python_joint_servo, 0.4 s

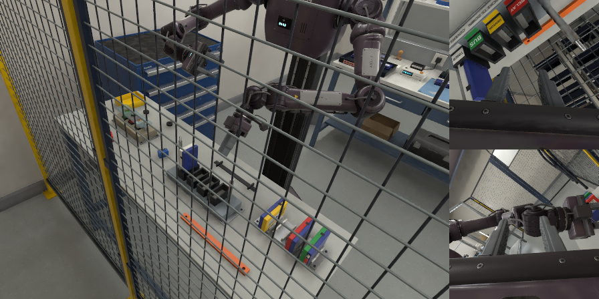R joints 23 55 -29 104 -45 46 -90, 462 -90 1244, 2 100 0, 66 -1 -75, 44. L joints 38 31 -66 98 -17 -66 41, 572 57 1027, 68 -1 -73, 52 71 47, 40. Torso joints 928. Base. Camera 1207 508 1651, -64 -45 -62, -63 77 9
right.servo_j([0.398, 0.966, -0.511, 1.810, -0.790, 0.809, -1.574])
right.gripper.move(0.044)
left.servo_j([0.655, 0.534, -1.153, 1.708, -0.296, -1.151, 0.710])
left.gripper.move(0.040)
torso.move(0.928)
base.move(0.000, 0.000, 0.000)

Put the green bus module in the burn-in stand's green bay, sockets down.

right.servo_j([0.309, 0.905, -0.454, 1.811, -0.784, 0.746, -1.315])
left.servo_j([0.752, 0.693, -1.285, 1.757, -0.333, -1.057, 0.573])
